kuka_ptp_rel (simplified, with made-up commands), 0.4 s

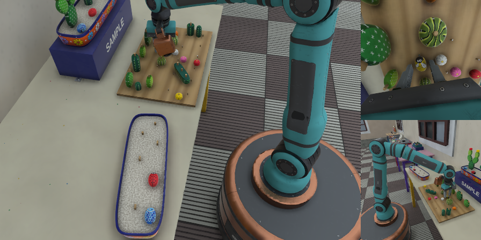R joints 30 9 107 0 64 -129, 628 -325 798, 0 0 -100, -99 -16 0, 42. Camera 375 655 1583, 11 -61 -78, -98 -18 0

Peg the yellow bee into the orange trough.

PTP_REL {A1 0.14, A2 -0.11, A3 0.24, A4 0.35, A5 -0.40, A6 -0.27}
